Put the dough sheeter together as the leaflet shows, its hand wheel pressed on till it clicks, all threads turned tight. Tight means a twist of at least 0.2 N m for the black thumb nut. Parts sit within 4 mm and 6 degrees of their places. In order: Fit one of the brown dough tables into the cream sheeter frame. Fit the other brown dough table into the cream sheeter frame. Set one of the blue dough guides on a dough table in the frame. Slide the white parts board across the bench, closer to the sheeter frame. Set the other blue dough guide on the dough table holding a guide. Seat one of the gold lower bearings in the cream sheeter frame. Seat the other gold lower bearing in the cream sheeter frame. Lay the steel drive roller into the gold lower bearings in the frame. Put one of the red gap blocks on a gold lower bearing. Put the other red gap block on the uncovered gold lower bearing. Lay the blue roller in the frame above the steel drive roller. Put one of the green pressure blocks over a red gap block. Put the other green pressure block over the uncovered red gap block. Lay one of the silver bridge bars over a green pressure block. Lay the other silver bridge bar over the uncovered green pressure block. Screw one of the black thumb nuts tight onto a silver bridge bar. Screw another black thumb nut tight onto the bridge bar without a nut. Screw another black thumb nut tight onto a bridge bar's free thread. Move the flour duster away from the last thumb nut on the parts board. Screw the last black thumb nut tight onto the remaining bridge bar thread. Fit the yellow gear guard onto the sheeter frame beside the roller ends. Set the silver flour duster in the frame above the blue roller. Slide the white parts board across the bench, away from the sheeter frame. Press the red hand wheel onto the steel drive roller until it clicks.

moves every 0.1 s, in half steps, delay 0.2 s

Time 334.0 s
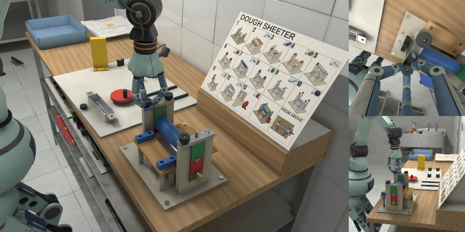C534 R485616438500600500538500407019t500483646i516509645m484507646e408518452

R503498499500514500500m530485479
R503498499500516500500
R503498499498526499500
R503498499498538499500
R503498497500544500500
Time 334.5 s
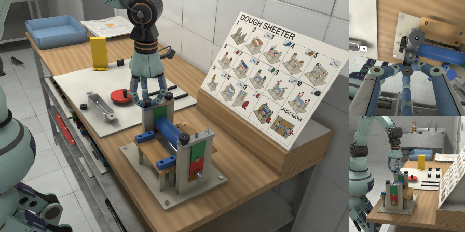C534 R485616438500600500522500402019t500483646i516509645m485507646e407518452

R503498497500546500500
R503498497498546499500
R503498497498546499500
R503498497500546500500
R503498497500546500500
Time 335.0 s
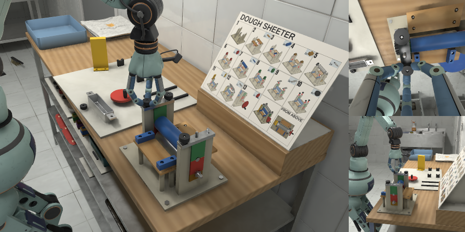C534 R485616439500600500476500403019t500483646i517508646m486509646e408518452

R503498497498548499500i468488479m527483480
R503498497498546499500
R504498495501536498500t501523487i466490479m525481480
R504498495501524498500
R504498495498518499500
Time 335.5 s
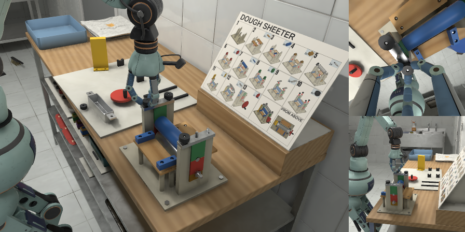C534 R485616439500600500442500418019t500484645i518507646m488511645e407518452

R504498495498516499500t501523487i465491478m524479480
R504498495500516500500
R501500498500494500500
Rt501522487i464492478m523478480
hold
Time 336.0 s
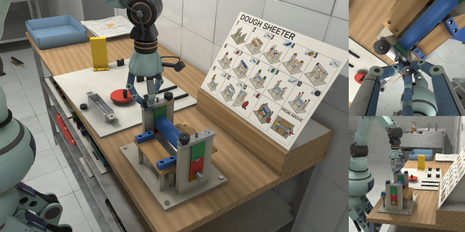C534 R485616439500600500432500427019t500484645i518507646m488511645e407518452

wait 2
Rt501512494i482493491m513489492
Rt500501500i499500500m501500500
Rt500498500i501501500m498501500
Rt500497500i502502500m497501500
hold
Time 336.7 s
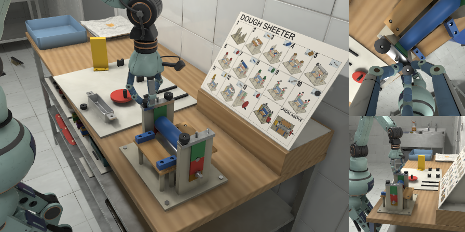C534 R485616439500600500435500424023t500482646i520508646m486511646e407518452

Ri501502500
Ri500501500m499500500
Ri499500500
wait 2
R500482500
R499462502
R495452507500492500500t500499500m499500500
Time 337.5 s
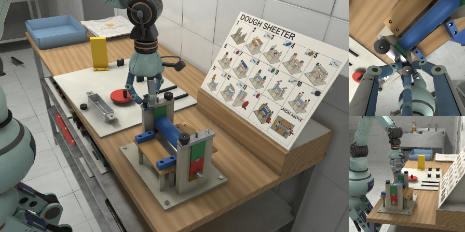C534 R485616439500600500435500424026t500480646i520509646m483512646e407518452

R489456513500482500500t500498500i500501500m498500500
R482472523500468500500i500502500m497500500
R474490533500456500500t500496500i502503500m495501500
R466508543500442500500t500496501
R460520549500430500500t500494501i504503501m495502501
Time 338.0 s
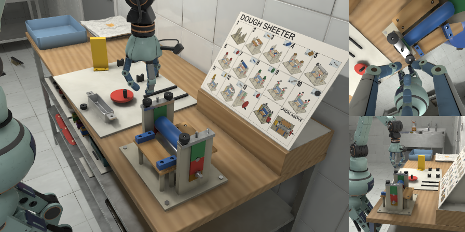C534 R483606443501600500450500413029t500478646i520510646m481512646e400515454

R459530551500426500500
R459536551500426500500t500495500i505503500m495503500
R460540549502426501500
R459542551502424501500t500496500i504503500m496503500
R460540549502426501500t500497500i503502500m497502500
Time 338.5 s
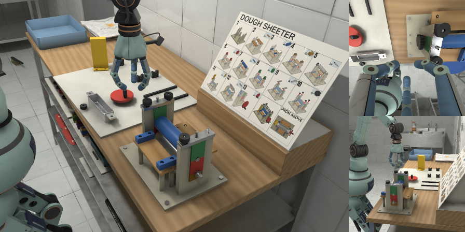C534 R472613456501600499514499401042t500471647i525514647m475514647e393512458

R458540548500428500500t500495500i504503500m496502500
R458542548500426500500
R460542549502426501500t500495500i505503500m495502500
R459544551501424503500
R459542551501426503500t500495500i504502500m496503500
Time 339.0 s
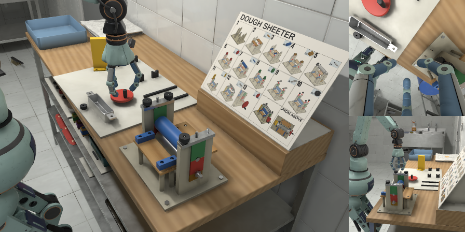C534 R461625469501600499575499433054t500465647i530518647m470517646e390511460

R460542549502426501500m497502500
R460542549503426499500i502501500
R460542549502426501500
R460544549500426500500
R460542547500428500500
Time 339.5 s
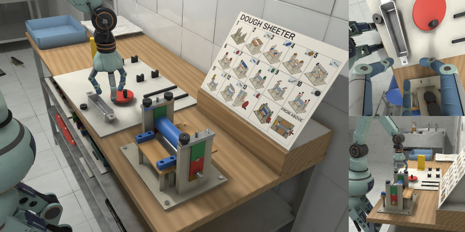C534 R449637483501600500600499498065t500459647i535520647m465520647e391512464

R461538545502432501500
R472530534502448501500
R481520523502466501500
R491510512502482501500
hold
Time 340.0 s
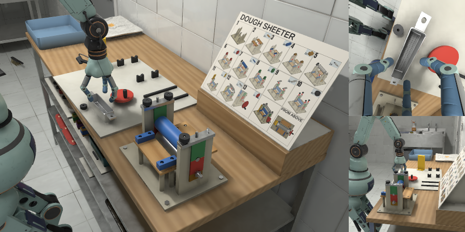C534 R440647495501600501583499556065t500459647i535520647m465520647e394514470

R500500500500500500500
hold
hold
R503510499500502500500
R503524499
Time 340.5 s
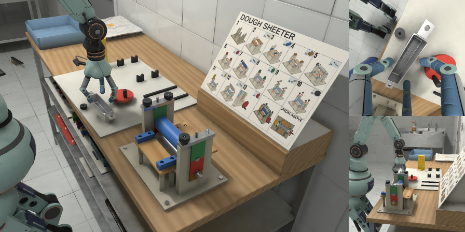C534 R439647496501600501581499558065t500459647i535520647m465520647e394514470

R503534499500502500500
R500536500
R500528500
R500518500
hold
